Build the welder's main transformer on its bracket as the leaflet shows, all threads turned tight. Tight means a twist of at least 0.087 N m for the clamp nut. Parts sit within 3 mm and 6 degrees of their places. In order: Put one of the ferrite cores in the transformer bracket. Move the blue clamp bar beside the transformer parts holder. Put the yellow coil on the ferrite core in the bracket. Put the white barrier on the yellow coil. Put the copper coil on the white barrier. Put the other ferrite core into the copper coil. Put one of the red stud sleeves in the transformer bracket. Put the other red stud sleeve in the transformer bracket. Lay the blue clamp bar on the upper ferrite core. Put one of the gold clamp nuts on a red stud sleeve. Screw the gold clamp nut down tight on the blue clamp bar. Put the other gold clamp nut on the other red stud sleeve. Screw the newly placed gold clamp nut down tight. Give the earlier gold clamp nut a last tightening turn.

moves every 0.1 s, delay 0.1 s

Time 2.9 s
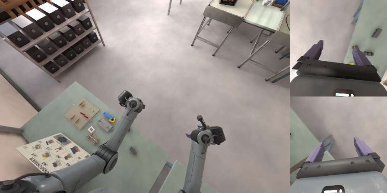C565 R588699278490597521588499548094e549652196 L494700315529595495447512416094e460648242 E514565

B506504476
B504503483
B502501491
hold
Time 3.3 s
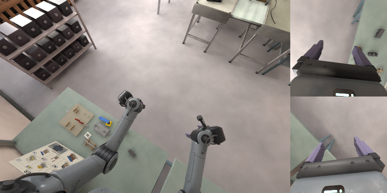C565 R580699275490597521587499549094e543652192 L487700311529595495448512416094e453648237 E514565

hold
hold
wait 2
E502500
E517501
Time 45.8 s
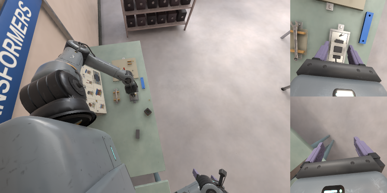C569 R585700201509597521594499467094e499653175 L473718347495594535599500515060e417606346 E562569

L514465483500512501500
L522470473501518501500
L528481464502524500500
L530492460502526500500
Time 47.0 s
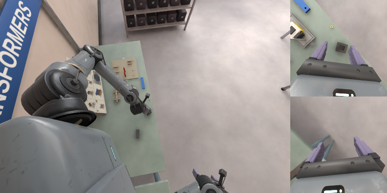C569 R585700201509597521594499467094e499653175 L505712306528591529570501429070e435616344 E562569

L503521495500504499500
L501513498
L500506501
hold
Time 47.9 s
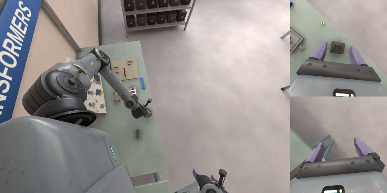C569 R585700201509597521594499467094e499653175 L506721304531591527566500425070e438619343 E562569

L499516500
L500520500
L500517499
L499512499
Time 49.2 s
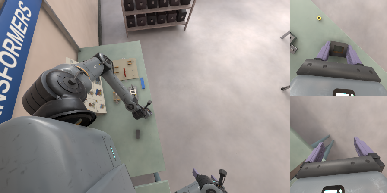C569 R585700201509597521594499467094e499653175 L506730304531591527566500425050e441623340 E562569

hold
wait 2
L500494500500500500490
L499486501
L497476505500497500500
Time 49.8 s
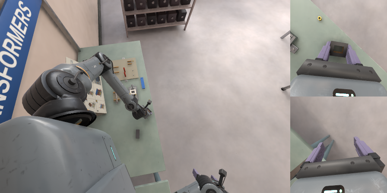C569 R585700201509597521594499467094e499653175 L506727304531591527566500425050e440621341 E562569

L492468511500493500500
L485465520500487500500
L479467528500481500500
L475471534500477500500
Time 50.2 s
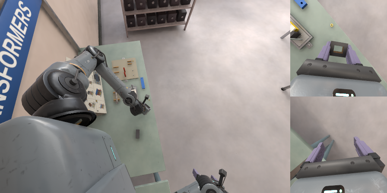C569 R585700201509597521594499467094e499653175 L500713312525591532579500439050e429614345 E562569

L473476537500475500500
L471480539500474500500
L470484540501473501500
L469490540501472501500
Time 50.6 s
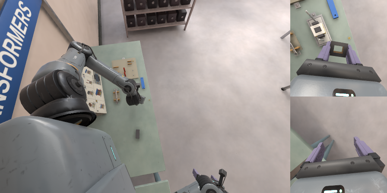C569 R585700201509597521594499467094e499653175 L487703329511591539597500474050e418610345 E562569

L469497539500472501500
L472507534500476501500
L478517527500481500500
L486526517500487500500
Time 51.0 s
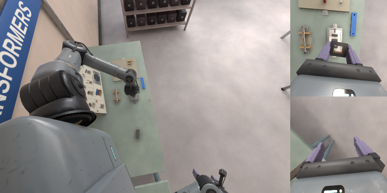C569 R585700201509597521594499467094e499653175 L476706344496591541599500510050e415607345 E562569

L492530510500493500500
L497525504500497500500
L499516501
L500507500
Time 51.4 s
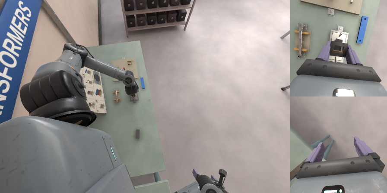C569 R585700201509597521594499467094e499653175 L473717347493591540599500517050e415611343 E562569

hold
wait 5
L500500500
L500501500
L500503499501501500500
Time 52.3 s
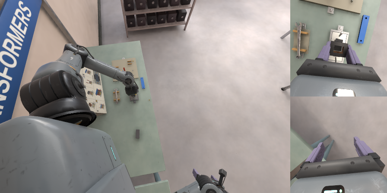C569 R585700201509597521594499467094e499653175 L473717347493591540599500517050e415611343 E562569

L500504499
L500504499
L500504500
L501503500
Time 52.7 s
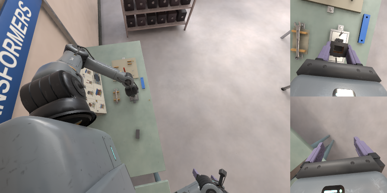C569 R585700201509597521594499467094e499653175 L473719347493591541599500516050e415611342 E562569

L501503500
L500502500
L500502500
hold
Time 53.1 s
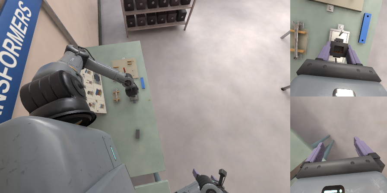C569 R585700201509597521594499467094e499653175 L473720347493591541599500516050e416612342 E562569

L500501500
hold
hold
L500500500
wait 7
L500500500500500500510
hold
hold
hold
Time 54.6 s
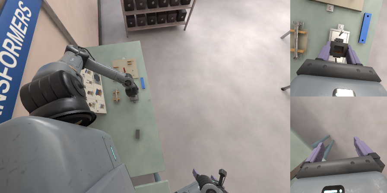C569 R585700201509597521594499467094e499653175 L473720347493591541599500516059e416612342 E562569

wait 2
L500499500
L500494500
L500487500
L501479498500502500500
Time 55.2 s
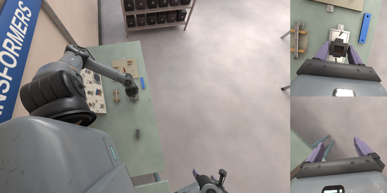C569 R585700201509597521594499467094e499653175 L473718347493591541599500516060e415611343 E562569

L501474494500507500500
L503477486500517500500
L506485477500527501500
L508492471500533500500
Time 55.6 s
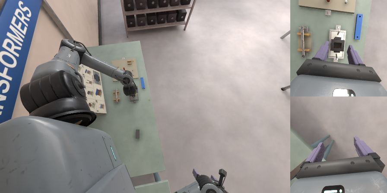C569 R585700201509597521594499467094e499653175 L475709342501591541600500497060e413603346 E562569

L508496468499535500487
L507498468499536500500
L508500467500537499500
L508501467500537499500
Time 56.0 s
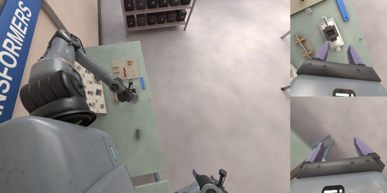C569 R585700201509597521594499467094e499653175 L478707328521592534584501446053e410597348 E562569

L508501466500537500500
L508501465500537500500
L507501464500537500500
L506501464500537500500
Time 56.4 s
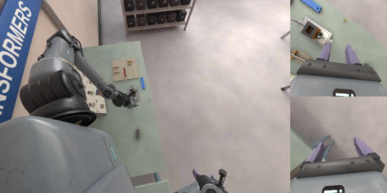C569 R585700201509597521594499467094e499653175 L481707312536592518542501409047e410598347 E562569

L505501464499538500500
L505501464499538500500
L504502465500537500500
L504502464500537500500
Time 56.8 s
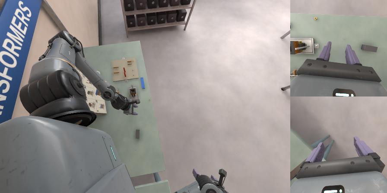C569 R585700201509597521594499467094e499653175 L484708296540592495486500401047e412600347 E562569

L503501464499537500500
L503501465499537501500
L502501466500537501500
L502501466500536500500
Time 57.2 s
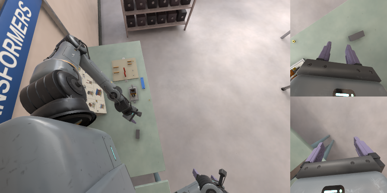C569 R585700201509597521594499467094e499653175 L485709281530592474435500424047e418606347 E562569

L501503465500536500500
L501505466500536501500
L501507468500536501500
L501513474500531500500
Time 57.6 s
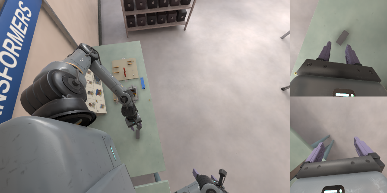C569 R585700201509597521594499467094e499653175 L486710265512592462404500471047e432618343 E562569

L501517480500523500500
L500516488500513501500
L499513496500505501500
L499508500
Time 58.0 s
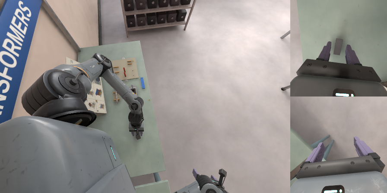C569 R585700201509597521594498467094e499653175 L486717258500592460400500501047e441625339 E562569

hold
hold
hold
hold
L500503500
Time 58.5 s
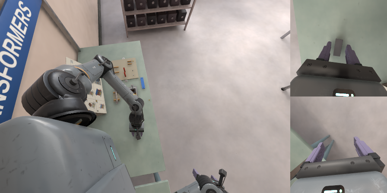C569 R585700201509597521594499467094e499653175 L485718258499592460400499501047e441625338 E562569

L500507499
L499513499e503503498
L499516500e506502499
L500513500e508501499
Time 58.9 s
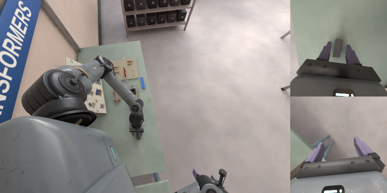C569 R585700201509597521594499467094e499653175 L485723258499592460400499501047e442626338 E562569

L500509500e507499500
L500505500e504499501
hold
hold
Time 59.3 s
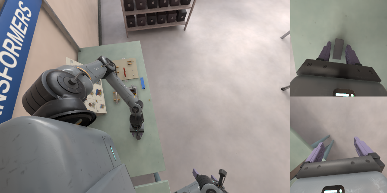C569 R585700201509597521594499467094e499653175 L485726258499592460400500501047e444626338 E562569

hold
L500500500500500499474
hold
hold
hold
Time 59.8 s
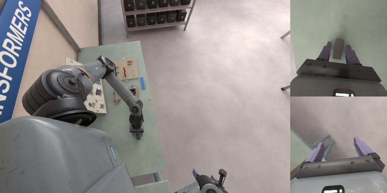C569 R585700201509597521594499467094e499653175 L485726258500592460400500501047e444626338 E562569

hold
hold
hold
hold
L500493500
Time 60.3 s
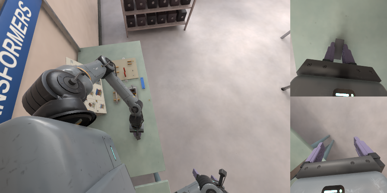C569 R585700201509597521594499467094e499653175 L485726258500592460400500501027e444626338 E562569

L500486502500498501490
L500479510500490500500
L500475518500481500500
L497478526500471500500
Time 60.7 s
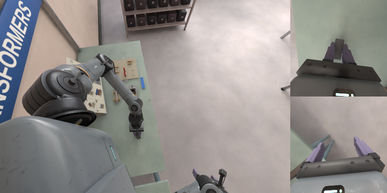C569 R585700201509597521594499467094e499653175 L485719260504592460401500490027e438620342 E562569

L499482532500464500500
L499485535500462500500
L499488536500462500500
L499490536500462500500
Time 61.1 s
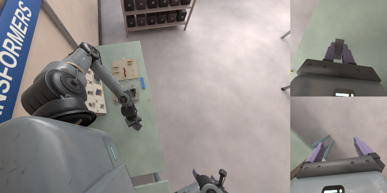C569 R585700201509597521594499467094e499653175 L485711275523592468420500440027e422608347 E562569

L498490537500461499500
L497490538500461499500
L496490538500461500500
L496490538500462500500
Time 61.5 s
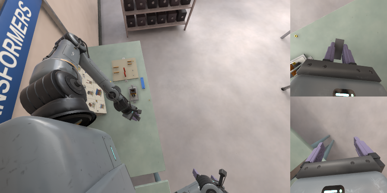C569 R585700201509597521594499467094e499653175 L484707291538592487468500405027e413598348 E562569

L496490537500462500500
L496491537501461500500
L495491537501461500500
L494490537500462500500
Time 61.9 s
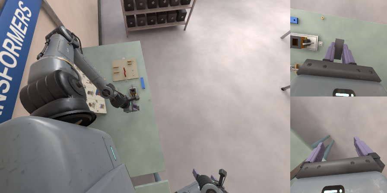C569 R585700201509597521594499467094e499653175 L482703308538592511527500404027e410593349 E562569

L494490538500462500500
L494490536500463500500
L494491533500465500500
L493492531500466500500
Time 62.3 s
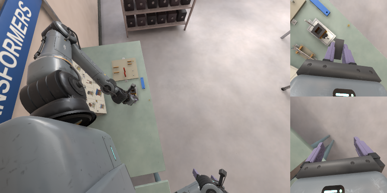C569 R585700201509597521594499467094e499653175 L479698324527592529575500434027e410589350 E562569

L493494530500467500500e504506500
L493496530500467501500e505518497
L491501532500465501500e508527494
L491508532500465501500e510531493
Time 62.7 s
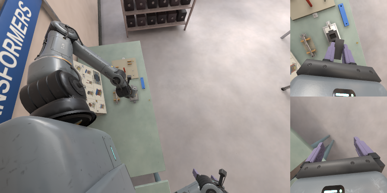C569 R585700201509597521594499467094e499653175 L476696338509592539598499478027e413594350 E562569

L492519525500471501500
L495525515500481501500
L498523506500491500500
L499515501500497500500
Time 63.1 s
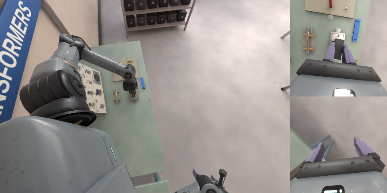C569 R585700201509597521594499467094e499653174 L473704347494592539599500516027e416604347 E562569

L499507500
hold
hold
L500499500
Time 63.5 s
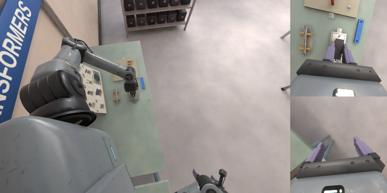C569 R585700201509597521594499467094e499653175 L473707347493592539599500517027e416605346 E562569

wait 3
L500500500
L500501500
L500503500
L500504499
L500505499
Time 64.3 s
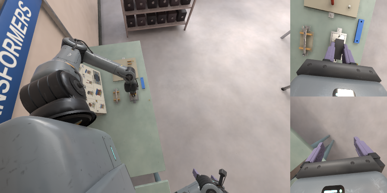C569 R585700201509597521594499467094e499653175 L473708347493592539599500517027e416606346 E562569

L500505500
L500505500
L500505500
L500505500
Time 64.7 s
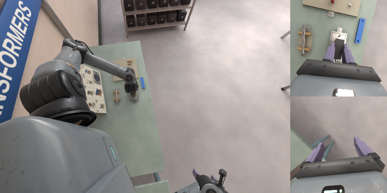C569 R585700201509597521594499467094e499653175 L473711347493592539599500517027e416607345 E562569

L500505500
L500505500
L500504500
L500504500
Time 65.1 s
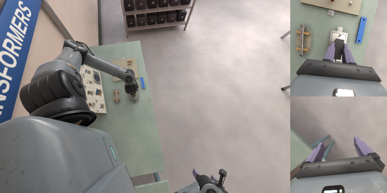C569 R585700201509597521594499467094e499653175 L473713347493592539599500517027e416608345 E562569

L500503500
L500503500
L500503500
hold
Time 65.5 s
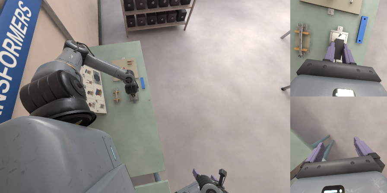C569 R585700201509597521594499467094e499653175 L473715347493592539599500517027e416609345 E562569

L500500500
hold
hold
L500501500500500500510
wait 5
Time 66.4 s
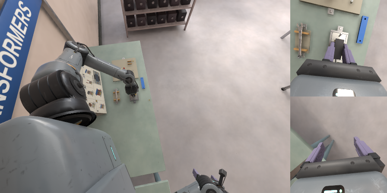C569 R585700201509597521594499467094e499653175 L473715347493592539599500517037e417609345 E562569

L500498500
L500493500
L499486502
L497480506500501500500
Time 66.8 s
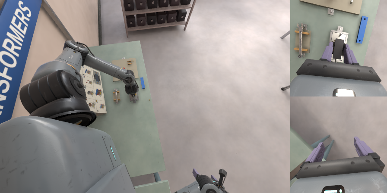C569 R585700201509597521594499467094e499653175 L473713347493592539599500517037e416607345 E562569

L495477513499503500500
L489479526499506500500
L484484537498507500500
L482489542498508500500
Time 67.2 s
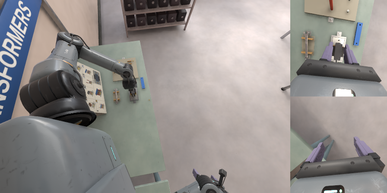C569 R585700201509597521594499467094e499653175 L470704356496592538599500510037e412592350 E562569

L482493543498509499496
L482496543498510499500
L482498543498509500500
L482501542498509500500
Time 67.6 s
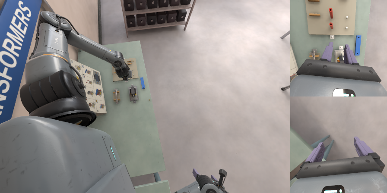C569 R585700201509597521594499467094e499653175 L462701375501593536600500497033e409578352 E562569

L484506538498508500500
L486512531498506500500
L490516521499504500500
L495515510500502500500
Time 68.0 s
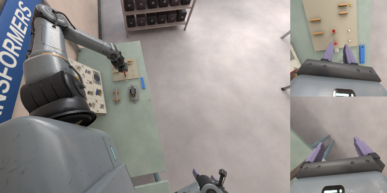C569 R585700201509597521594499467094e499653175 L455705390505594532599500486033e409579352 E562569

L498511502500501500500
L500505500
hold
hold
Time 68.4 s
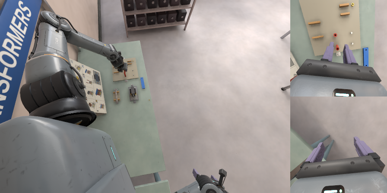C569 R585700201509597521594499467094e499653175 L454709392505595532599500484033e409582351 E562569

hold
hold
L500505500
L500511500
L500517499
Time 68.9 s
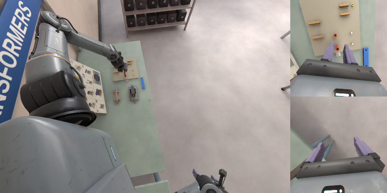C569 R585700201509597521594499467094e499653175 L454710392505595532599500484033e409584351 E562569

L500520500
L500518500
L500513500
L500506500
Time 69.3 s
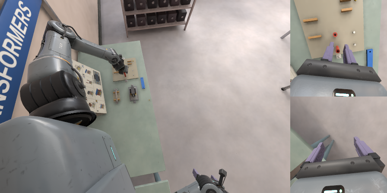C569 R585700201509597521594499467094e499653175 L454718392505595532599500484033e410591349 E562569

hold
L500500500
hold
L500500500500500500476
hold
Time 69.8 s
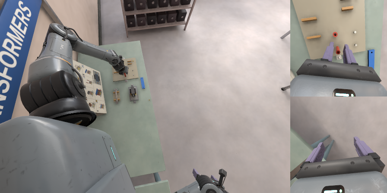C569 R585700201509597521594499467094e499653175 L454719392505595532599500484033e410592349 E562569

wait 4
L500500500500500500497
L500500500500500500497
L500500500500500500497
L500500500500500500497
L500500500500500500497
L500499500500500500497
L500494500500500500497
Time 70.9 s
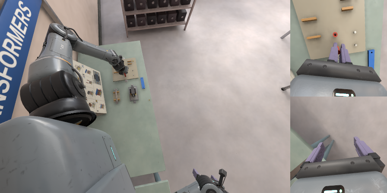C569 R585700201509597521594499467094e499653175 L454719392505594532599500484012e410592349 E562569

L500487500500500500497
L500476499500499500504
L502469495
L508467485500496500500
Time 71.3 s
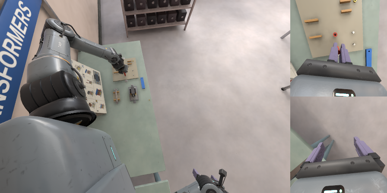C569 R585700201509597521594499467094e499653175 L454711391505594533599500485012e409582351 E562569

L515468473500492500500
L520472465499489500500
L521476462499488500500
L522480460500488500500
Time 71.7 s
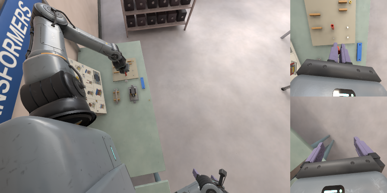C569 R585700201509597521594499467094e499653175 L461698378501595533600500498012e410575352 E562569

L521485460500488501500
L519494466500490501500
L515502474500493500500
L508509485500496500500
